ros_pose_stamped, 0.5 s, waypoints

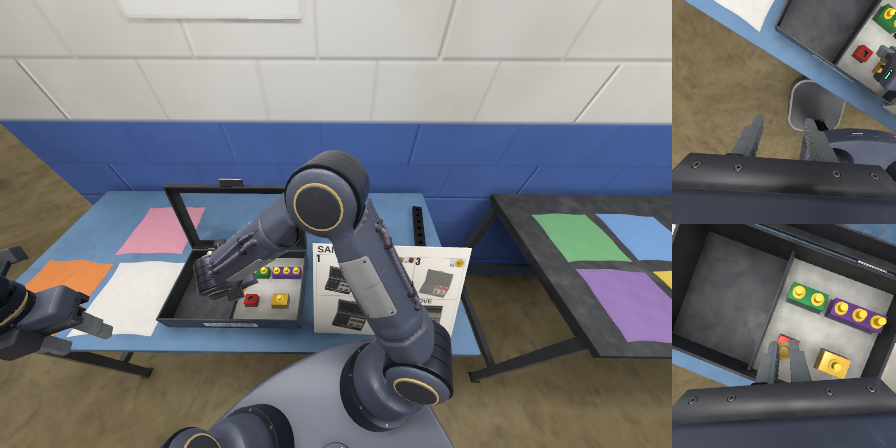R 424 101 142, 38 1 -93, 2 -100 0, 12. L 316 323 330, 0 0 -100, 1 -100 0, 50. Base. Head -24 49. Camera 43 -30 751, 60 -27 -75, -41 -91 0
right_pose: {position: {x: 0.4238, y: 0.1014, z: 0.1422}, orientation: {x: -0.981, y: -0.011, z: -0.193, w: 0.002}}
right_gripper: {position: 0.0120}
left_pose: {position: {x: 0.3162, y: 0.3233, z: 0.3299}, orientation: {x: 1.000, y: 0.005, z: 0.000, w: 0.002}}
left_gripper: {position: 0.0496}
base: {forward: 0.0000, left: 0.0000, turn_left: 0.000}
head: {pan: -0.420, tilt: 0.852}

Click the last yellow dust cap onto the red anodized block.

right_pose: {position: {x: 0.4228, y: 0.1010, z: 0.1362}, orientation: {x: -0.981, y: -0.005, z: -0.194, w: 0.003}}
right_gripper: {position: 0.0000}
left_pose: {position: {x: 0.3163, y: 0.3230, z: 0.3301}, orientation: {x: 1.000, y: 0.005, z: 0.000, w: 0.001}}
base: {forward: 0.0000, left: -0.0003, turn_left: 0.001}
